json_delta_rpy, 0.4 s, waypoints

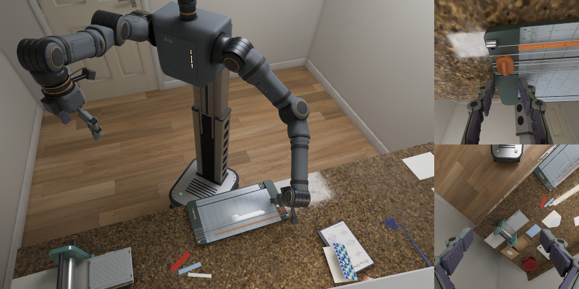R 606 10 553, 0 0 -100, 0 100 0, 106. L 242 541 33, -34 -29 -90, 67 -74 -1, 42. Camera 865 566 1101, -56 -30 -78, -48 88 1

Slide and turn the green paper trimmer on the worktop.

{"right": {"position": {"x": 0.6, "y": -0.4, "z": -0.5}, "rotation": {"roll": 0.1, "pitch": 0.0, "yaw": 0.0}}, "left": {"position": {"x": 51.1, "y": -52.6, "z": -2.5}, "rotation": {"roll": 4.1, "pitch": -5.2, "yaw": -0.8}, "grip": 0.30}}
